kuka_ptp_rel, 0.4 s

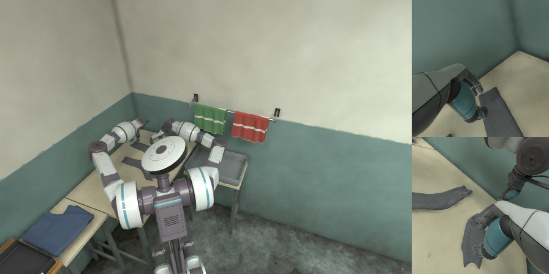R joints 113 34 -72 86 90 -64 -18, 842 -31 865, -1 1 -100, 42 91 0, 42, tips 21 27 153, 29 89 155, 6 89 154. L joints 131 23 -101 67 62 -85 94, 986 153 865, -1 0 -100, -69 -73 1, 42, tips 21 -27 153, 30 -90 154, 6 -89 154. Torso joints 290. Base. Camera -735 39 2093, 77 -24 -59, -30 -95 1

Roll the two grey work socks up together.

R: PTP_REL {A1 -2.13, A2 -1.28, A3 0.63, A4 -3.72, A5 1.98, A6 -0.17, A7 -8.07}
R: GRIP(41.2)
L: PTP_REL {A1 -2.28, A2 -1.85, A3 0.08, A4 -3.35, A5 -1.34, A6 1.46, A7 0.14}
L: GRIP(41.4)
